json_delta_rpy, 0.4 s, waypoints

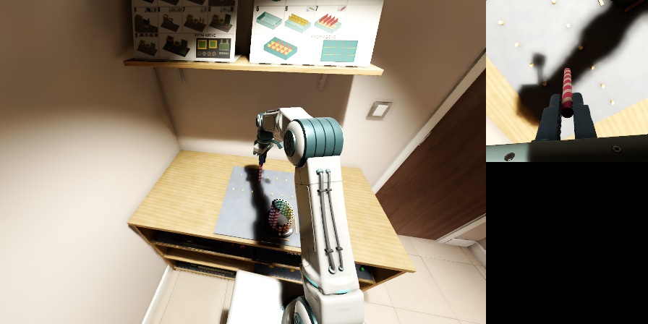R 627 193 1009, 1 -1 -100, -91 42 -1, 12. Base. Camera 6 167 1549, 73 15 -66, 20 -98 0

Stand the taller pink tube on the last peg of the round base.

{"arm": {"position": {"x": -151.4, "y": -27.0, "z": 4.3}, "rotation": {"roll": 0.0, "pitch": 0.2, "yaw": 0.0}, "grip": 0.09}, "base": {"forward": -0.2, "left": 0.0, "turn_left": 0.0}}
